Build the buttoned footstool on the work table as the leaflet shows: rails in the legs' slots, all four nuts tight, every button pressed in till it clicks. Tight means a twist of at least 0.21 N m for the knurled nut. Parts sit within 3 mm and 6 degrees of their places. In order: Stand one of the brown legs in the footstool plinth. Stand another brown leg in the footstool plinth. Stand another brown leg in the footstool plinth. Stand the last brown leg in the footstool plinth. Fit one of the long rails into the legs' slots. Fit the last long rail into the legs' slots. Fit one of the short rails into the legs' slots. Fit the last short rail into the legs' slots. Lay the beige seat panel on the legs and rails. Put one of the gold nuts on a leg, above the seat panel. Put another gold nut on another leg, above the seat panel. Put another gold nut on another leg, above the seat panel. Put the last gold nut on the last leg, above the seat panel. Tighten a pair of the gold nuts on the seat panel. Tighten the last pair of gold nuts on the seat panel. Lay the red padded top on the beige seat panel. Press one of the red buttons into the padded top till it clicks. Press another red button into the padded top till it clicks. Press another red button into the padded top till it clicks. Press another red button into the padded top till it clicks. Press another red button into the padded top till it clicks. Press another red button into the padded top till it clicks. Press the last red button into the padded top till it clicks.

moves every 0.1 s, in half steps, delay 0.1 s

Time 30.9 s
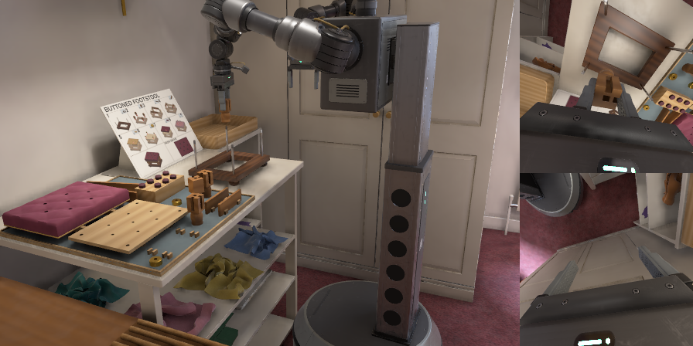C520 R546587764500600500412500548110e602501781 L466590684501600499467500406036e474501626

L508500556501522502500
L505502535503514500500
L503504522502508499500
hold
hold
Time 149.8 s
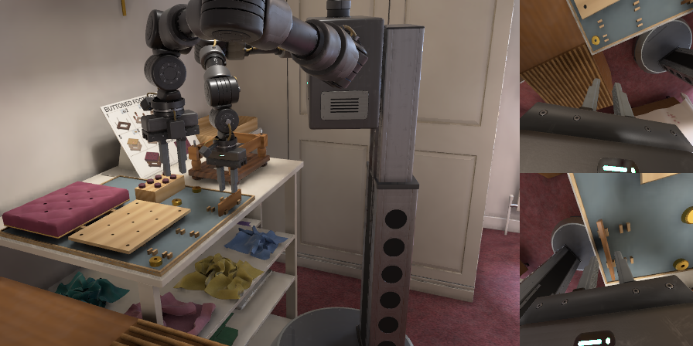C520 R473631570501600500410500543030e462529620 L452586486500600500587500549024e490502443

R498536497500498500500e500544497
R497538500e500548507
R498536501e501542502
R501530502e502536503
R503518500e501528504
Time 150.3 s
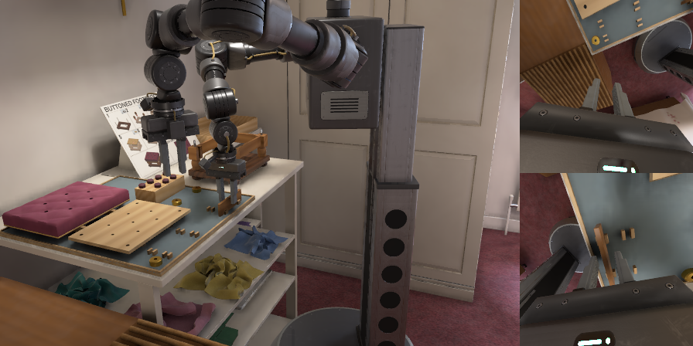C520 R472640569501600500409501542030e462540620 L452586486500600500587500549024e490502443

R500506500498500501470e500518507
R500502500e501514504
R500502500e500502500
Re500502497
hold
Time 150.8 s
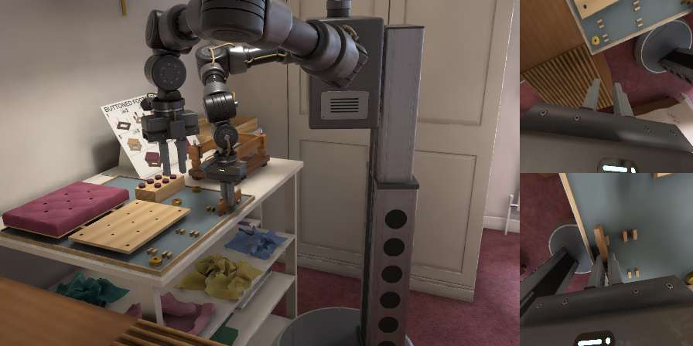C520 R472641569500600500409501542007e462543621 L452586487500600500587500549024e490502443

hold
hold
R500502500500500500500
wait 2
R500488500
R500472500
R500464500
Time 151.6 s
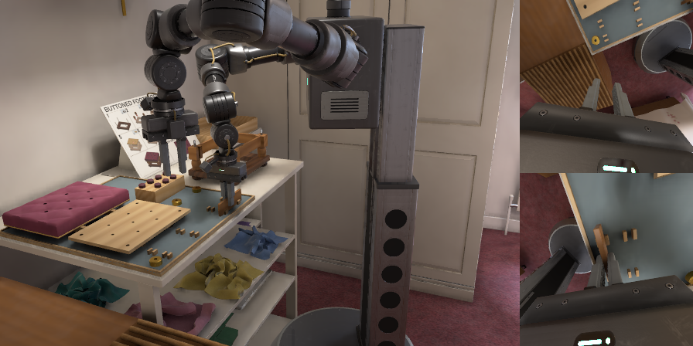C520 R472639569500600500409500542007e462541622 L452586486500600500587500549024e490502443

R500466500
R501480502
hold
hold
hold
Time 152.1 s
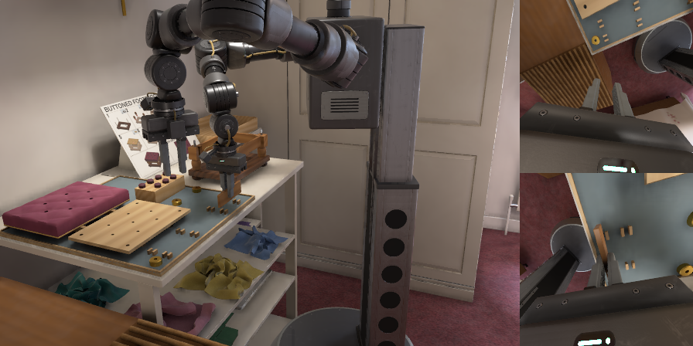C520 R472634569500600500409500542007e461537622 L452586486500600500587500549024e490502443

R497494510500506500500
R493486522500516500500
R489478540500528500500
R484470558500538500500
R478460577500548500500
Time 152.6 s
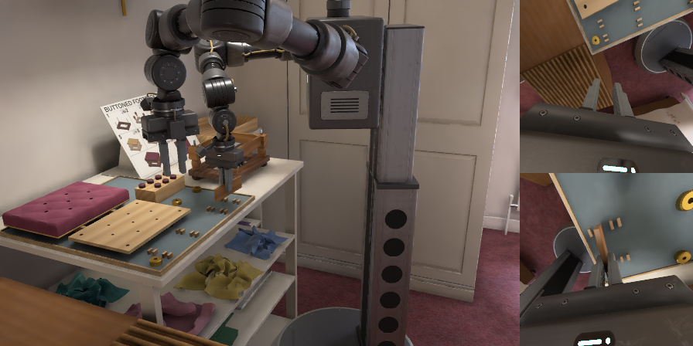C520 R470630577500600500419500559007e459535631 L452586486500600500587500549024e490502443

R475454589502558499500e492446586
R475450596502564499500e499438589
R474448599502566499500e504446603
R474446599500566500500
R473448600500566500500e520450601
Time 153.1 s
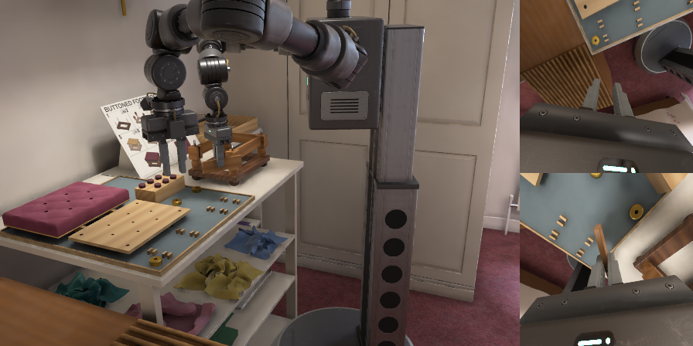C520 R463616602500600499464500593007e460522657 L452586486500600500587500549024e490501443

R471450601502568499500e528440598
R473452600502568499500e534448596
R474462594500564500500e536470592
R475476589500560500500e535484581
R478488577502550499500
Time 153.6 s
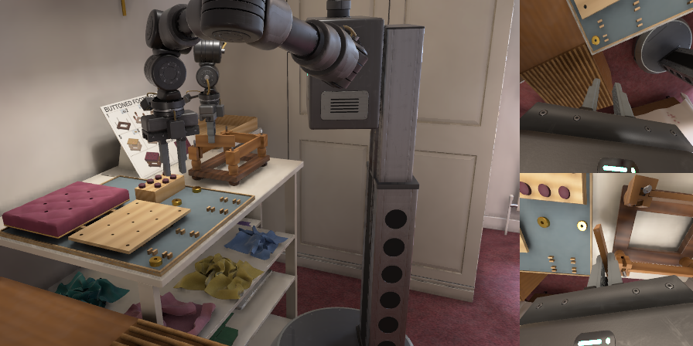C520 R456606627500600499523501597007e468512682 L452586486500600500587500549024e490502443

R482498562502540499500
R489502540500528500500
R495506523500516500500
R497504510501508502500
R500502503
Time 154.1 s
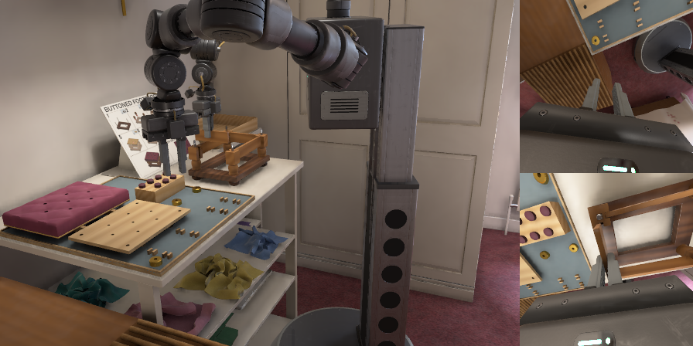C520 R453606637500600500546500589007e472513690 L452586487500600500587500549024e490502443

hold
hold
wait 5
R500512500
R500524500
R501526502
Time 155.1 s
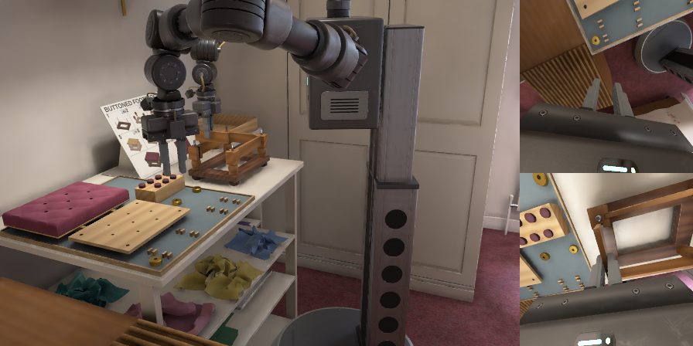C520 R453607637499600500545500589007e472513690 L452586486500600500587500549024e490502443

R501522502
R501520502
R502518499
R502514499
R500518500
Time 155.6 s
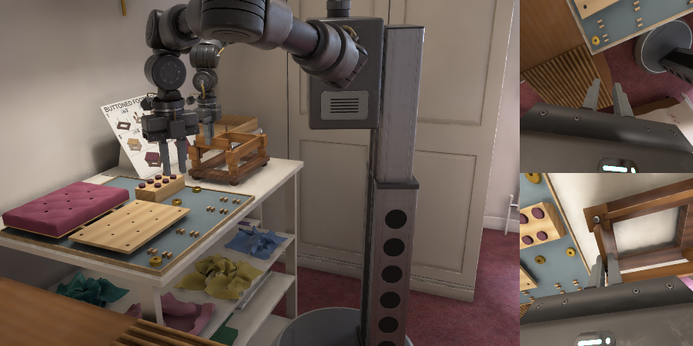C520 R453612638499600500545500589007e471517689 L452586486500600500587500549024e490502443

hold
hold
hold
R500496500
R500486500
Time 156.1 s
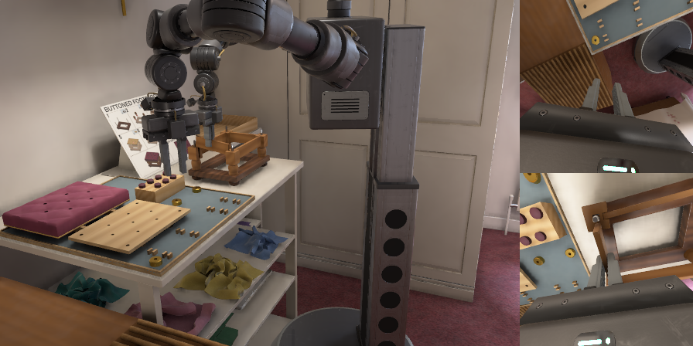C520 R454614637499600500545500589007e471518689 L452586486500600500587500549024e490502443

R498474501
R500468500
R502468499
R502474499
R500486500
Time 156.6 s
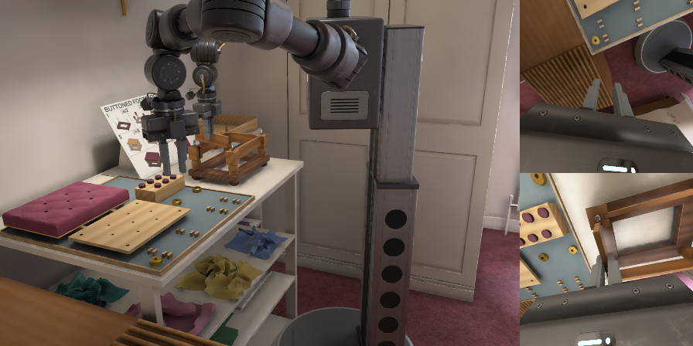C520 R454607637499600500545500589007e472514690 L452586486500600500587500549024e490502443

hold
hold
hold
hold
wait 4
R499492496
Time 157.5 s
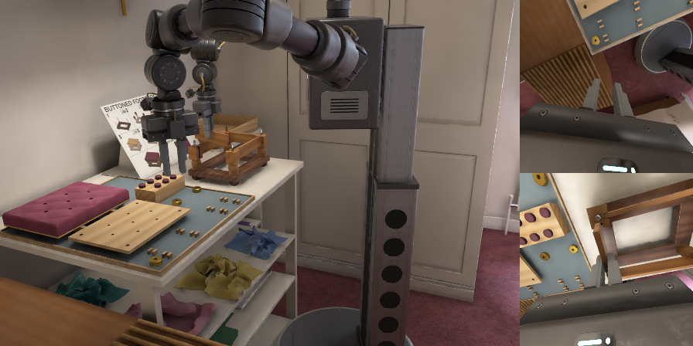C520 R453606637500600500545500589007e472513690 L452586486500600500587500549024e490502443

R498486490499500498500
R495488476500502497500
R494498460499506496500e482494464
R490512444498508497500e475504451
R486524429498510497500
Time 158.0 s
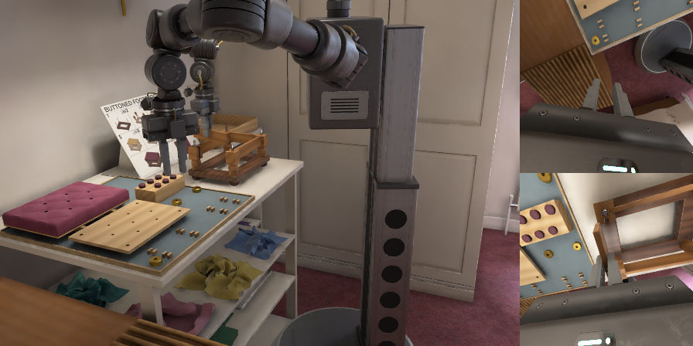C520 R452604631502600499548500588007e469512683 L452586487500600500587500549024e490502443

R484542418497512495500
R482556412497512495500
R483564407495512496500
R483562407495514496500
R483560414495512496500
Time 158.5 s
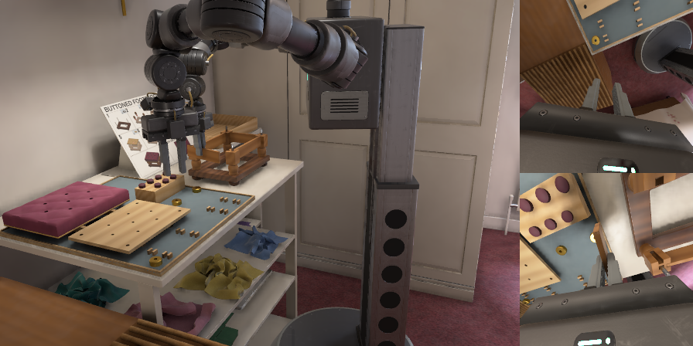C520 R448618608506600496557500582007e460525662 L451586486500600500587500549024e490502443

R485560420497512495500
R488554435498510497500
R490546448496508498500
R493532469
R496520483
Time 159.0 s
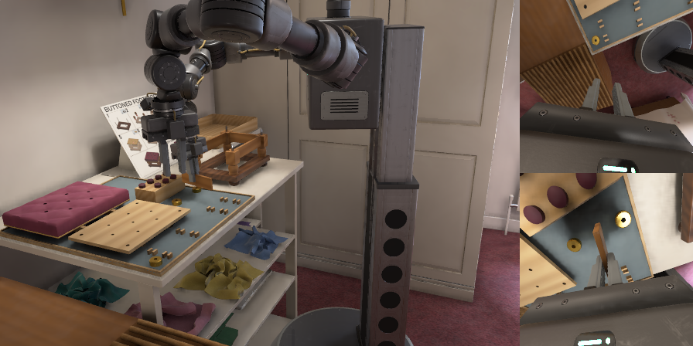C520 R444632591510599492564500577007e459537647 L451586486500600500587500549024e490502443

Re498498487
R500502497500502500500
R500500500
R501502502500500500500
hold
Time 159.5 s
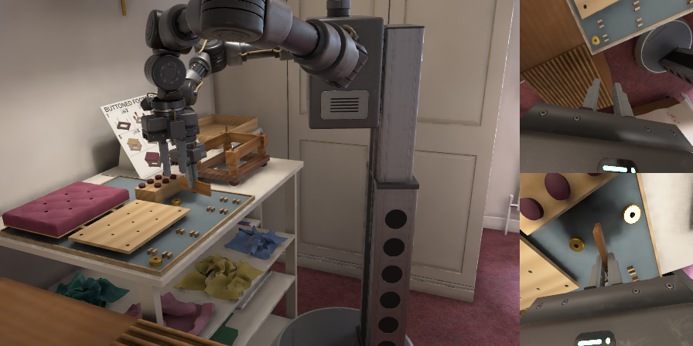C520 R444634589509599492565500576007e459537645 L452586486500600500587500549024e490501443

hold
R500498500
hold
R500502500
R500514500
R500526500
R500530500
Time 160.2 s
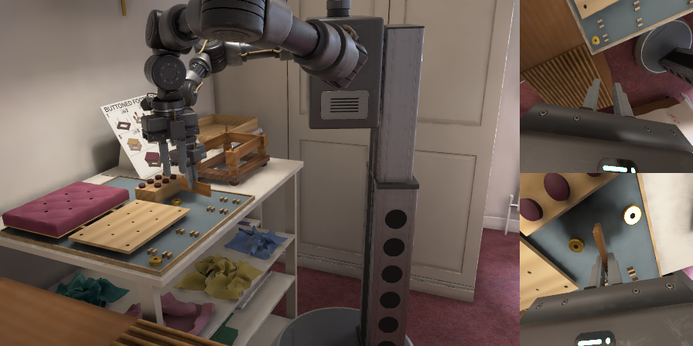C520 R444636589510599492565500576007e459539645 L452586486500600500587500549024e490501443

R500526500
R500522500
R500514500
R502508499
hold
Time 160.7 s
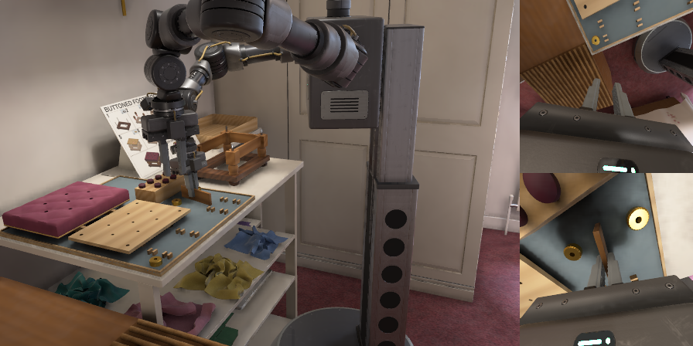C520 R444641589509599492565500576007e459542644 L452586486500600500587500549024e490501443

hold
R501502502499500498517
hold
R501500502
hold
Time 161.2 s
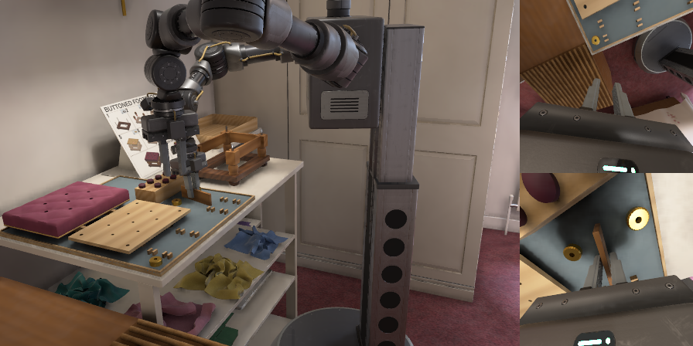C520 R444641589509599493565500576024e459543644 L452586486500600500587500549024e490502443

hold
hold
R500492500500500500506
R500482500
R500470500501500502500
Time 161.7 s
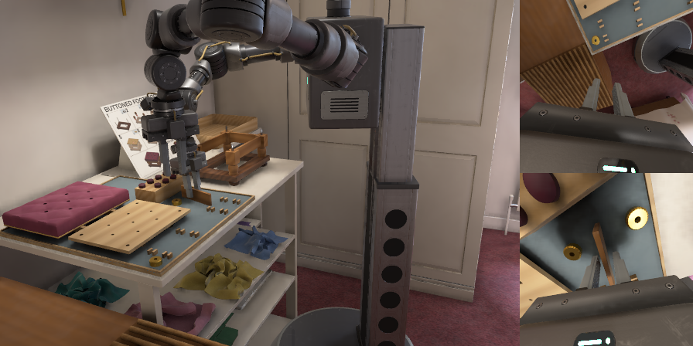C520 R444639589509599492565500576030e459541644 L451586486500600500587500549024e490501443

R500464500502500503500
R500462500505500507500
R500464500507500507500
R500472500509500509500
R500484500506500508500
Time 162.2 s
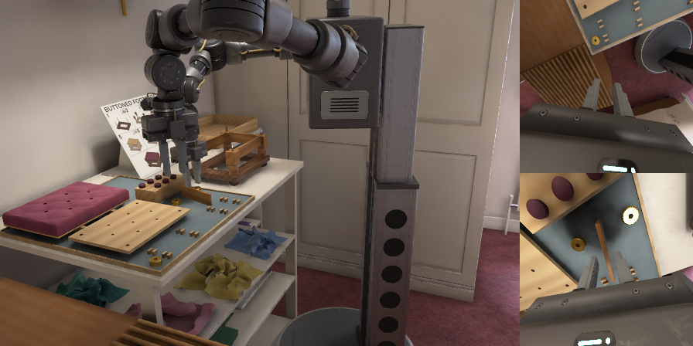C520 R444631589504600497565500576030e458534643 L452586486500600500587500549024e490501443

R498494501505500507500
R498500501505500504500
hold
hold
hold
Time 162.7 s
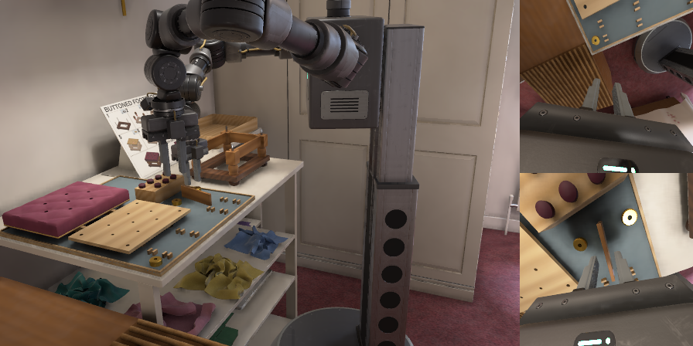C520 R444630589500600500565500576030e458533641 L452586486500600500587500549024e490501443

hold
hold
R500514500
R502528499
R502538499
R500538500
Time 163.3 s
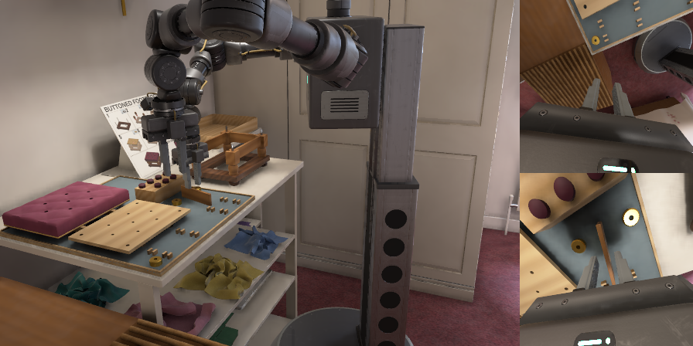C520 R444635589500600500565500576030e459537640 L452586486500600500587500549024e490501443

R501536502
R501528502
R500518500
R500508500498500501470
R500502500
